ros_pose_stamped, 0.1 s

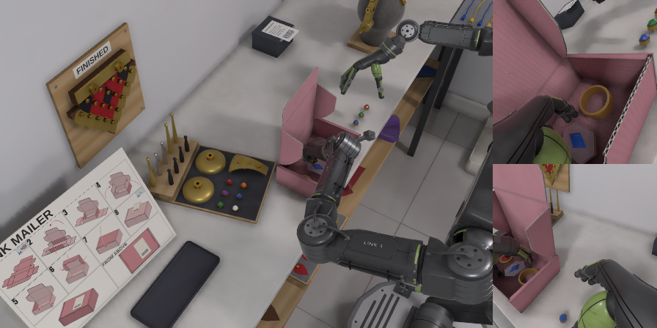R 490 -337 127, -22 50 -84, 96 28 -8, 96, tips 15 -12 123, 21 104 125, 4 106 125, -12 106 122, -28 104 102. L 502 -95 17, 1 1 -100, -88 47 0, 76, tips 15 -1 125, 24 -92 126, 6 -92 125, -10 -41 60, -21 -39 54. Base. Camera 146 877 1262, 34 -54 -77, -85 -53 0
right_pose: {position: {x: 0.4899, y: -0.3374, z: 0.1267}, orientation: {x: -0.582, y: -0.762, z: -0.139, w: 0.248}}
right_gripper: {position: 0.0960}
right_thumb: {thumb_x: 0.0148, thumb_y: -0.0115, thumb_z: 0.1232}
right_index: {index_x: 0.0214, index_y: 0.1035, index_z: 0.1250}
right_middle: {middle_x: 0.0037, middle_y: 0.1056, middle_z: 0.1252}
right_ring: {ring_x: -0.0123, ring_y: 0.1060, ring_z: 0.1218}
right_little: {little_x: -0.0280, little_y: 0.1041, little_z: 0.1023}
left_pose: {position: {x: 0.5017, y: -0.0945, z: 0.0172}, orientation: {x: -0.513, y: 0.858, z: 0.001, w: 0.004}}
left_gripper: {position: 0.0761}
left_thumb: {thumb_x: 0.0151, thumb_y: -0.0011, thumb_z: 0.1247}
left_index: {index_x: 0.0239, index_y: -0.0925, index_z: 0.1256}
left_middle: {middle_x: 0.0064, middle_y: -0.0919, middle_z: 0.1251}
left_ring: {ring_x: -0.0098, ring_y: -0.0409, ring_z: 0.0600}
left_little: {little_x: -0.0214, little_y: -0.0391, little_z: 0.0537}
base: {forward: 0.0000, left: 0.0000, turn_left: 0.000}

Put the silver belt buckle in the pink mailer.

right_pose: {position: {x: 0.4899, y: -0.3375, z: 0.1268}, orientation: {x: -0.582, y: -0.762, z: -0.138, w: 0.248}}
right_thumb: {thumb_x: 0.0149, thumb_y: -0.0120, thumb_z: 0.1226}
right_index: {index_x: 0.0214, index_y: 0.1057, index_z: 0.1247}
right_middle: {middle_x: 0.0037, middle_y: 0.1058, middle_z: 0.1251}
right_ring: {ring_x: -0.0122, ring_y: 0.1064, ring_z: 0.1216}
right_little: {little_x: -0.0276, little_y: 0.1036, little_z: 0.1030}
left_pose: {position: {x: 0.5007, y: -0.0942, z: 0.0310}, orientation: {x: -0.513, y: 0.858, z: 0.001, w: 0.004}}
left_gripper: {position: 0.0768}
left_thumb: {thumb_x: 0.0151, thumb_y: -0.0012, thumb_z: 0.1247}
left_index: {index_x: 0.0239, index_y: -0.0915, index_z: 0.1256}
left_middle: {middle_x: 0.0064, middle_y: -0.0951, middle_z: 0.1252}
left_ring: {ring_x: -0.0098, ring_y: -0.0399, ring_z: 0.0650}
left_little: {little_x: -0.0218, little_y: -0.0394, little_z: 0.0560}
